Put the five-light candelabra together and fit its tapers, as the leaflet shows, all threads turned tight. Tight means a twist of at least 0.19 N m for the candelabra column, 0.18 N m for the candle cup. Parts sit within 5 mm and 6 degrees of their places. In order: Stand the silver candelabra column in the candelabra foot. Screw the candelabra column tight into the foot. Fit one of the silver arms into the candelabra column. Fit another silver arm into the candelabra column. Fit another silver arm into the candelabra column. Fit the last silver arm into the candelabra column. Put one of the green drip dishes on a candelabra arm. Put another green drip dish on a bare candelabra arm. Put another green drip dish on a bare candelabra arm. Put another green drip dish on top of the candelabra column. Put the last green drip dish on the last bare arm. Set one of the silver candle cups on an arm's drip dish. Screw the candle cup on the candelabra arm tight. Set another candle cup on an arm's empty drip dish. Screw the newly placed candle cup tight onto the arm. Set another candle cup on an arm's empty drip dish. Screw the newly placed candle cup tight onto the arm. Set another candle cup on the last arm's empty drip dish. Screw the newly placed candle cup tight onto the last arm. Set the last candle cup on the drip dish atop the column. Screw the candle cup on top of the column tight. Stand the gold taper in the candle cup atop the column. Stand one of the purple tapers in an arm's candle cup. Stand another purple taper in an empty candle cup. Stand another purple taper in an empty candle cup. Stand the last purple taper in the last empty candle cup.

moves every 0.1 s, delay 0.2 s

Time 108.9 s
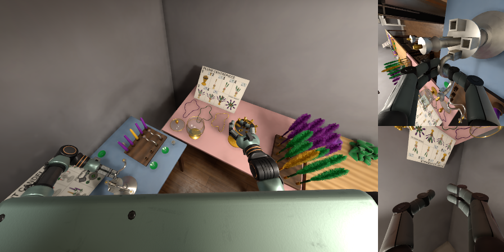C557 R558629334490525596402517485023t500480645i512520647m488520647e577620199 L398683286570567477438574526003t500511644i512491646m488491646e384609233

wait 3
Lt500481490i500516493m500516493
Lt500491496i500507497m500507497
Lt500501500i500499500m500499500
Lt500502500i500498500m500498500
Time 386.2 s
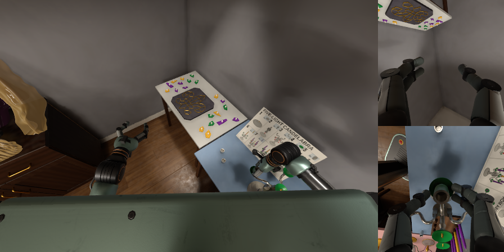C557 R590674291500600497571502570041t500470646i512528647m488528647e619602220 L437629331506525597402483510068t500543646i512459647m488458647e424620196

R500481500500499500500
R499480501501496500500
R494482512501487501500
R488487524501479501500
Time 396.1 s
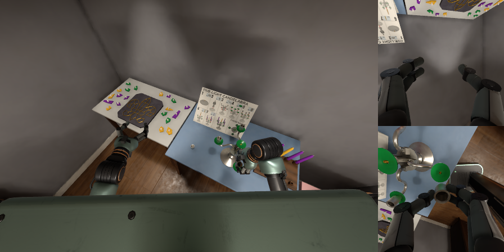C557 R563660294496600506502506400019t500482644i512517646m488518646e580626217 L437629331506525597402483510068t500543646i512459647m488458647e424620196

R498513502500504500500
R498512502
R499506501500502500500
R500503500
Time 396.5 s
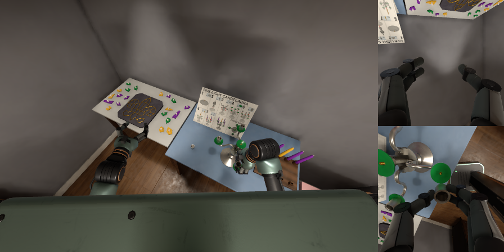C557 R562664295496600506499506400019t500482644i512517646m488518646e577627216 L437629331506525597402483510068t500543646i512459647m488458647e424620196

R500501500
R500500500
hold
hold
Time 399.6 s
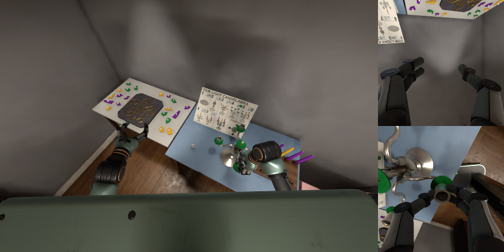C557 R568671296496600506497506400019t500482644i512517646m488518646e588623216 L437629331506525597402483510068t500543646i512459647m488458647e424620196

R500503499
R500503500
R500503500
Ri500486495m500483493
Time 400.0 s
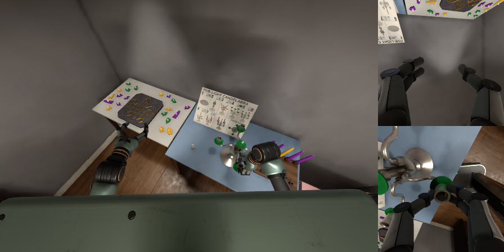C557 R569673296496600506498506400019t500482644i512517646m488518646e588623215 L437629331506525597402483510068t500543646i512459647m488458647e424620196

R500499499
hold
hold
hold
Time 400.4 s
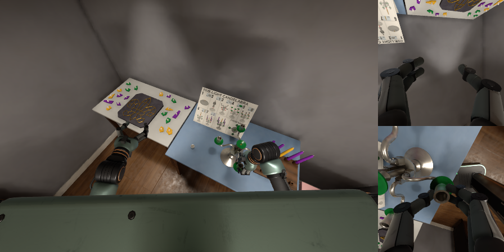C557 R569673296496600506497506400019t500481645i512517645m488518645e588623216 L437629331506525597402483510068t500543646i512459647m488458647e424620196

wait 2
R500500500500506500500
R500500500500515501500
R500500500499531502500
R501501499498546503500
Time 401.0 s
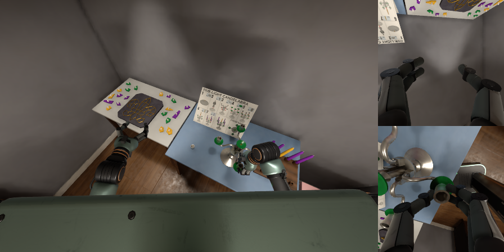C557 R569673296496600506491505401019t500481645i512517645m488518645e587624215 L437629331506525597402483510068t500543646i512459647m488458647e424620196

R501501499498555503500
R501500499498556503500
R501500499497555503500
R501501498497557503500
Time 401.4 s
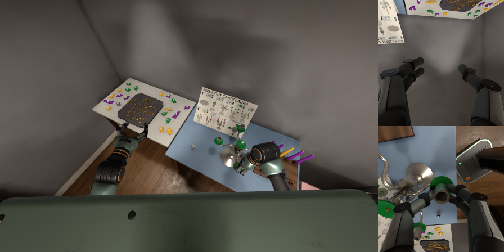C557 R569673296496600506432502427019t500481645i512517645m488518645e588623215 L437629331506525597402483510068t500543646i512459647m488458647e424620196

R500501498498556503500
R500500498498555503500
R500500498497557504500
R500501498497556504500
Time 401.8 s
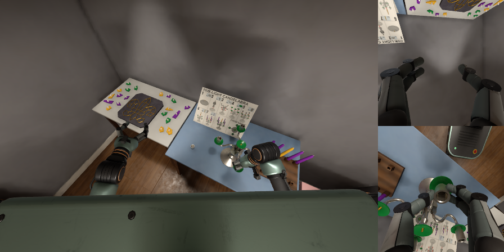C557 R569673296497600506401497489018t500482645i512517646m488518645e588623215 L437629331506525597402483510068t500543646i512459647m488458647e424620196

R499501498498556503500
R499500498498557503500
R499500498498557504500
R498501498498556504500
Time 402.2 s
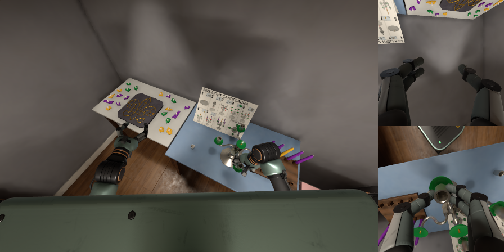C557 R569673295496600505424494564018t500482644i512517646m488518645e587623215 L437629331506525597402483510068t500543646i512459647m488458647e424620196

R498500499498556503500
R498500499497556503500
R498501499497557504500
R498501499498557504500
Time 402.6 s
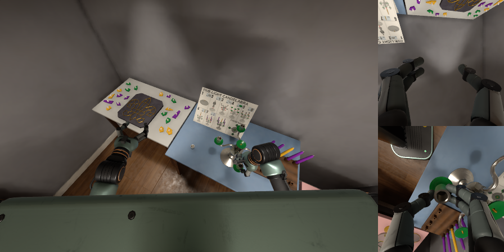C557 R568673295496600505495494600018t500482644i512517646m488518645e587623215 L437629331506525597402483510068t500543646i512459647m488458647e424620196

R499500500498557503500
R499500500498556503500
R499501500498557503500
R499501500498556504500
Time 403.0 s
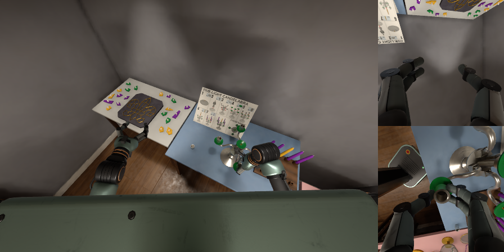C557 R568673295496600505577500564018t500482645i512517646m488518645e586624215 L437629331506525597402483510068t500543646i512459647m488458647e424620196

R499500500497557504500
R500500500497556504500
R500501501498555503500
R500501500498556503500
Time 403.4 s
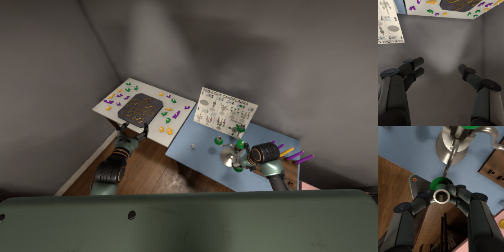C557 R568673296496600505599505488018t500482645i512517646m488517645e586624215 L437629331506525597402483510068t500543646i512459647m488458647e424620196

R500500500498557504500i500487496m500484495
R501501500498553504500
R500501500499534502500
hold
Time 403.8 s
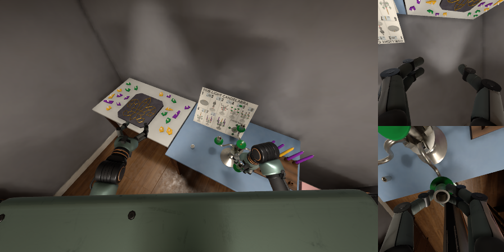C557 R568673296496600506567507426018t500481645i512517645m488517645e587624215 L437629331506525597402483510068t500543646i512459647m488458647e424620196

R500501500500503500500
hold
hold
R500500499500499500500t500515494i500490497m500489496
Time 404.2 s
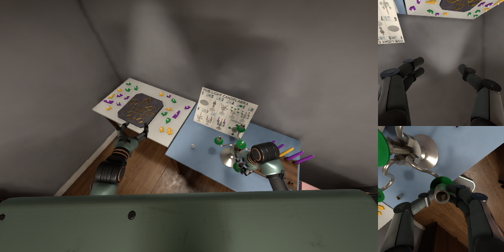C557 R568673296496600506541507409019t500481645i512517646m488517645e586624215 L437629331506525597402483510068t500543646i512459647m488458647e424620196

R501500499500498500500t500505498i500497499m500496499
Rt500499500i500501500m500501500
Rt500498500i500502500m500502500
R500500499501498500500t500498500i500504500m500503500
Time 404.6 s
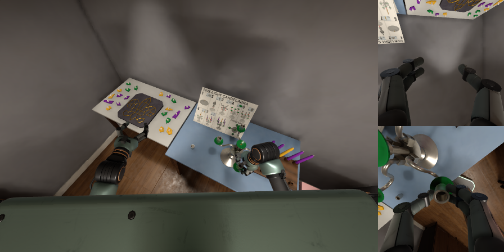C557 R568673296496600505542506410020t500480645i512517646m488518646e587624215 L437629331506525597402483510068t500543646i512459647m488458647e424620196

R500500499501495500500t500498500i500504500m500504500
R500500499501477499500t500498500m500503500
R500500500502458498500m500501500
R500499500502448497500
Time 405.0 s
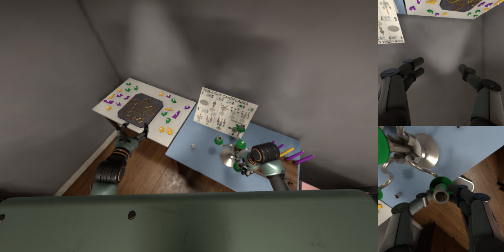C557 R568673296496600506548507412027t500477645i512521646m488521646e587623215 L437629331506525597402483510068t500543646i512459647m488458647e424620196

R500499500502446497500
R500499500503446497500t500499500i500501500m500501500
R500500499503446497500i500502501m500502501
R500500499502446497500t500499500
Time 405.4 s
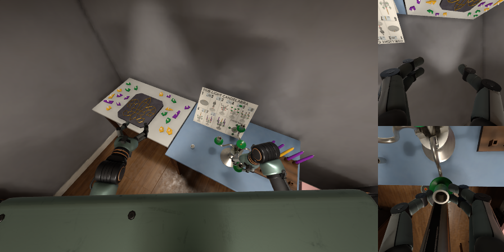C557 R568673296495600505595506468029t500476645i512522646m488522646e587623215 L437629331506525597402483510068t500543646i512459647m488458647e424620196

R500499499502446497500
R500499500502446497500t500499500i500501500
R500499500502447497500
R499500500502447497500
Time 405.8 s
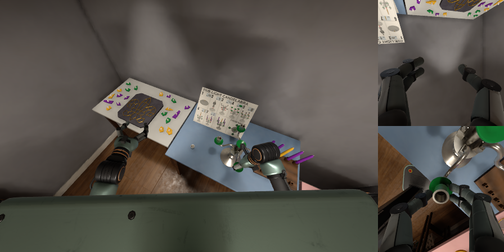C557 R569673295496600505584501554032t500475645i512524647m488524647e588623215 L437629331506525597402483510068t500543646i512459647m488458647e424620196

R499500500503446497500
R500499499503447498500
R500499499502447497500
R500499500502446497500
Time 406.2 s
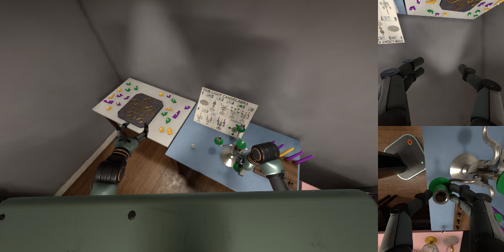C557 R568674296496600505533496594032t500474645i512524647m488524647e587624215 L437629331506525597402483510068t500543646i512459647m488458647e424620196

R500500500502447497500
R500500499502446497500
R500499499502446497500
R500499499502446497500
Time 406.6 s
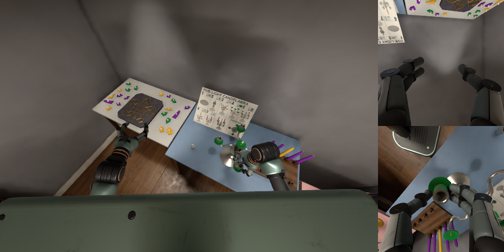C557 R568674296496600505456494590033t500474645i512524647m488524647e587624216 L437629331506525597402483510068t500543646i512459647m488458647e424620196

R500499500503447497500
R499500500503446497500
R500500500502445497500
R500499499502446497500
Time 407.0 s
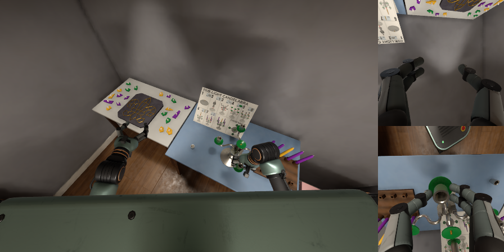C557 R569673296496600505406494533033t500474645i512524647m488524647e587624215 L437629331506525597402483510068t500543646i512459647m488458647e424620196

R500499499502446497500
R500499499503445497500
R500500500503447497500
R500500500502446497500
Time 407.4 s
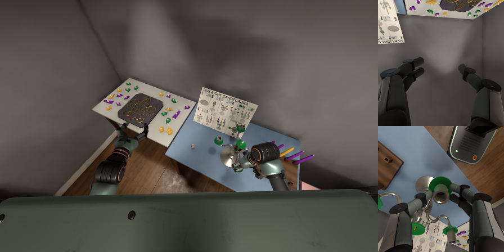C557 R568673295496600505410499456033t500474645i512524647m488524647e587624215 L437629331506525597402483510068t500543646i512459647m488458647e424620196

R499499500502447497500
R499499500502445497500
R500499499503449497500
R500500499502467498500
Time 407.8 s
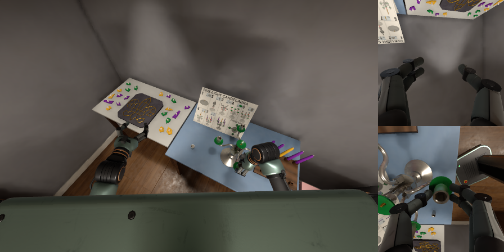C557 R568673296496600506467504406033t500474645i512524647m488524647e587624215 L437629331506525597402483510068t500543646i512459647m488458647e424620196

hold
hold
hold
Rt500504500i500495500m500495500
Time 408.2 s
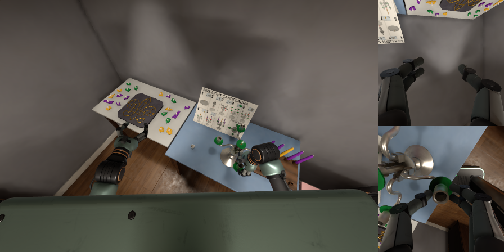C557 R568674296496600506505506400033t500474645i512524647m488524647e587623215 L437629331506525597402483510068t500543646i512459647m488458647e424620196

hold
R500499499500501500500t500504500i500495500m500495500
R500499499500502500500t500502500i500495500m500496500
R500499499500507500500t500503499i500499499m500498499
R499499499499514501500t500507498i500496499m500496499
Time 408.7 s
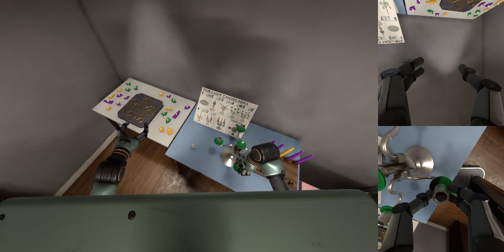C557 R568673296496600506504506400025t500477645i512520647m488519647e587623215 L437629331506525597402483510068t500543646i512459647m488458647e424620196

R499499499498531502500
R500500499498547503500t500507498i500497499m500497499
R500500499498554503500t500508497i500496498m500496498
R500499499498557503500t500509497i500495498
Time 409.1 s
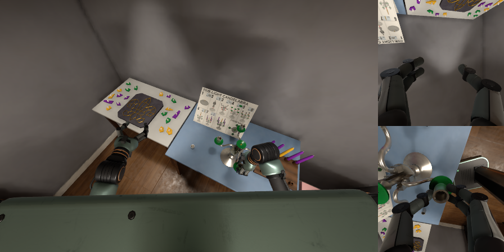C557 R568673295496600506472504404022t500478645i512518646m488517646e586624215 L437629331506525597402483510068t500543646i512459647m488458647e424620195

R500499499497558503500t500510496i500494498m500495498
R500499498497557503500t500511496i500493498m500494498
R500499498498556503500
R499499498498557503500t500512496i500492497m500492497
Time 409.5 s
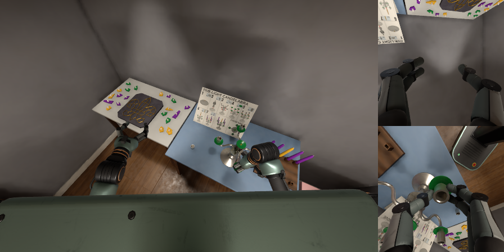C557 R568674296496600505411499455021t500479645i512518646m488517646e586624215 L437629331506525597402483510068t500543646i512459647m488458647e424620195

R499499498498558504500
R499499498497557504500
R499499498497558503500
R499499498498557503500
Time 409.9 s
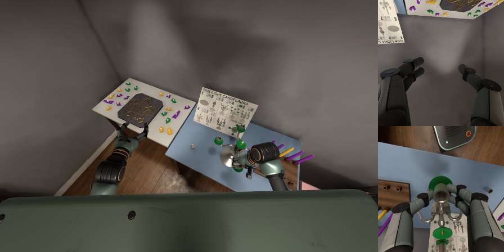C557 R568674296496600506407494535021t500480645i512518646m488517646e586624215 L437629331506525597402483510068t500543646i512459647m488458647e424620195

R499499498498558503500
R499500499498556504500
R499500499498556504500
R499500499498556503500
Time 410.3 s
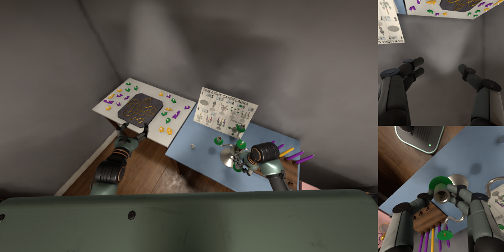C557 R568674295496600505463494593020t500480645i512519646m488517646e586624215 L437629331506525597402483510068t500543646i512459647m488458647e424620195

R499499500497557503500
R499499500498558504500
R500500500498557503500
R500500500498557503500
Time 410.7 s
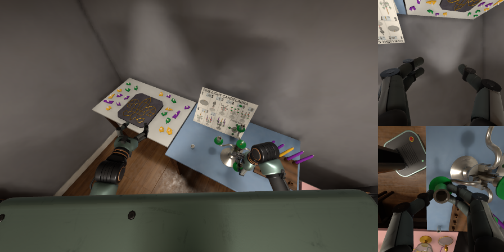C557 R568674296496600505543498590020t500480645i512518646m488517645e586624216 L437629331506525597402483510068t500543646i512459647m488458647e424620196

R500500500498556503500
R501500500498556503500
R501500500498557504500t500507498i500494499m500496500
R500500500498557504500t500509497i500493498m500495499
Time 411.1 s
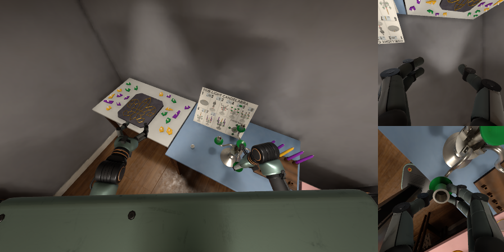C557 R568674296496600505596502530020t500480645i512518646m488516645e587624215 L437629331506525597402483510068t500543646i512459647m488458647e424620196

R500500500497557503500t500510497i500492498m500494499
R500500500497556503500t500512496m500492498
R500500500498557503500i500491498
R500500500498554503500
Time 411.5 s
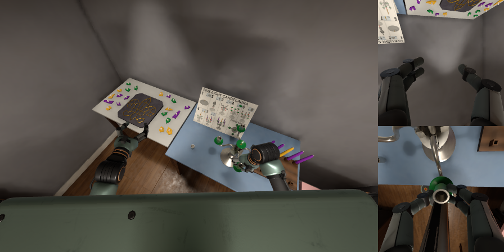C557 R568674295496600505581507442021t500480645i512518646m488516646e587623215 L437629331506525597402483510068t500543646i512459647m488458647e424620196

R500500500499535502500i500491497
hold
R500500500500502500500
hold
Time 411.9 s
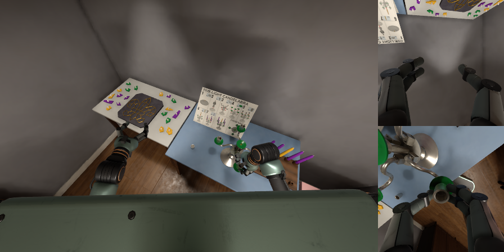C557 R568674296496600506542507409020t500480645i512518646m488516646e587624215 L437629331506525597402483510068t500543646i512459647m488458647e424620196

hold
R501499500t500509497i500493498m500494498
R501499500500499500500t500503499i500498499m500498499
Rt500499500i500501500m500501500
R500500500501496500500t500498500i500502500m500502500
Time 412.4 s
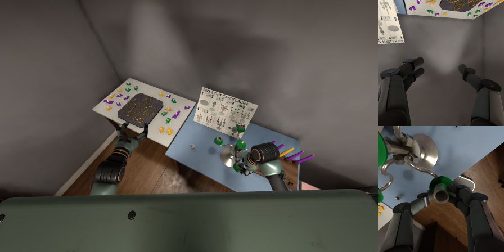C557 R568674296496600506542507409020t500480645i512518646m488516646e587624215 L437629331506525597402483510068t500543646i512459647m488458647e424620196

R500500500501478499500t500497500i500503500m500503500
R500500499502458498500t500497500i500503500m500503500
R500500499502448497500m500503500
R500499499502446497500i500503500m500504500
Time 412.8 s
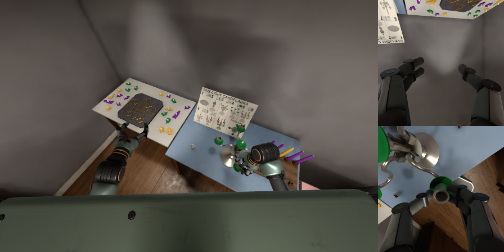C557 R568674296496600506553507415025t500477645i512520646m488518646e587624215 L437629331506525597402483510068t500543646i512459647m488458647e424620196

R500499500502447497500m500504500
R500499500503445497500
R500500500503445497500
R500500499502445497500
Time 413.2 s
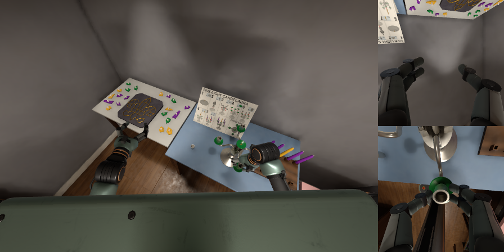C557 R568674295496600505597506476031t500475645i512524646m488523646e587623215 L437629331506525597402483510068t500543646i512459647m488458647e424620196

R500499499502446497500
R500499500502446497500
R500499500502447497500
R500500500502447497500
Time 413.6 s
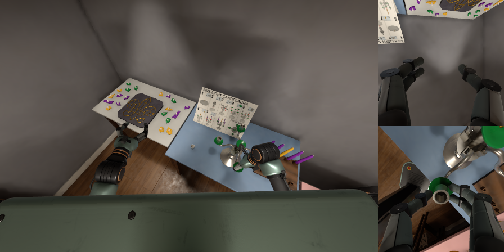C557 R568674295495600505585501553032t500475645i512524646m488524646e587623215 L437629331506525597402483510068t500543646i512459647m488458647e424620196

R500500499503446497500
R499499499502447497500
R499499499502446497500
R500499500502445497500
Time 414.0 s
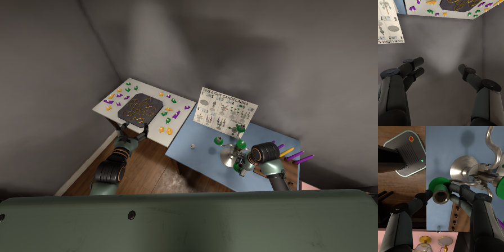C557 R569674296496600505524496597032t500475645i512524646m488524646e587623215 L437629331506525597402483510068t500543646i512459647m488458647e424620196

R500500500502446497500
R500500500502447497500
R500499499502447497500
R500499499502446497500
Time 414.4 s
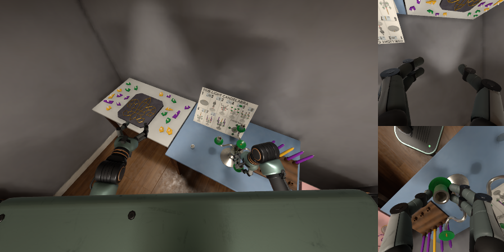C557 R569674296496600505448494585032t500475645i512524646m488524646e587624215 L437629331506525597402483510068t500543646i512459647m488458647e424620196

R500499499502446497500
R500500500502446497500
R500500500503447497500
R500499500503446497500
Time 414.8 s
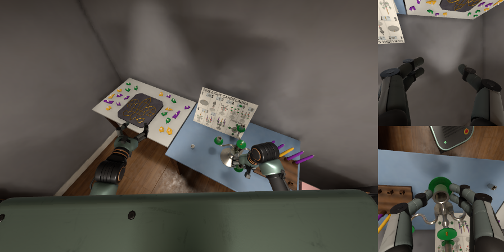C557 R569674295496600505403495524032t500475645i512524646m488524646e586624215 L437629331506525597402483510068t500543646i512459647m488458647e424620196

R500499499502446497500
R500499499502447497500
R499500500502446497500
R499500500502446497500
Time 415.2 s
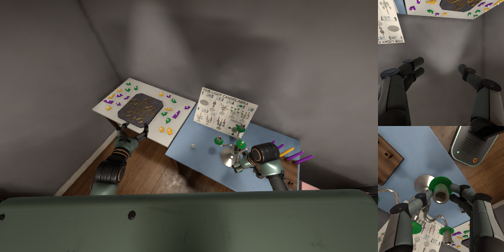C557 R569674296496600506414500449032t500475645i512524646m488524646e587624215 L437629331506525597402483510068t500543646i512459647m488458647e424620196

R500499500502447497500
R500499499502449497500
R500499499502467498500
R500500499501488500500
